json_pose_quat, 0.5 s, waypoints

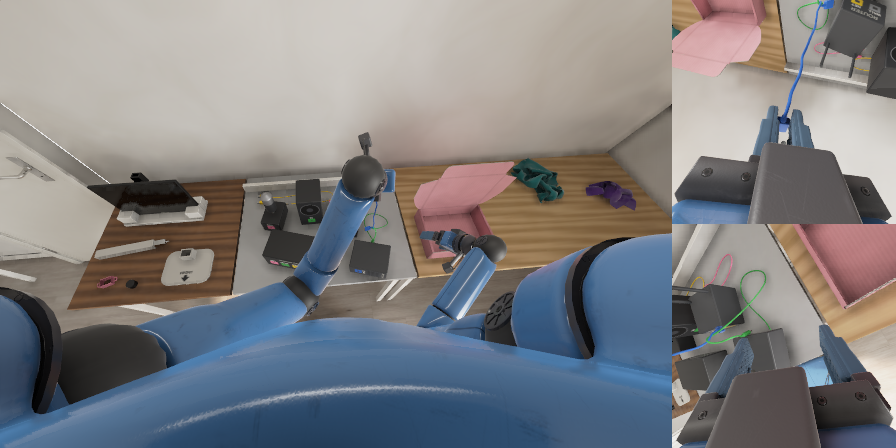R 415 -390 231, 52 21 -83, -33 -85 -42, 82. L 480 -155 495, 53 -35 -77, 27 93 -25, 16. Base. Camera 96 -6 973, 49 -4 -87, -8 -100 0
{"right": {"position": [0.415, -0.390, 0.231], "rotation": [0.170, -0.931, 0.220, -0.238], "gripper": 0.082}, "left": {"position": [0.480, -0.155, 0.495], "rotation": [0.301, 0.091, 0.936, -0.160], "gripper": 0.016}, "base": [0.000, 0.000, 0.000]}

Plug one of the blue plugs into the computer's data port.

{"right": {"position": [0.500, -0.289, 0.166], "rotation": [0.304, -0.859, 0.405, -0.079], "gripper": 0.051}, "left": {"position": [0.480, -0.155, 0.496], "gripper": 0.000}}
